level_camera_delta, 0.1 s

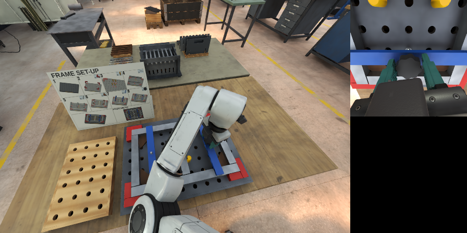R 146 469 205, 1 100 0, -39 0 92, 50. Base. Head -12 55. Camera 542, 0 82 57, 100 0 0

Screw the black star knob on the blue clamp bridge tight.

R500499500500499501482 B500500500 E501500
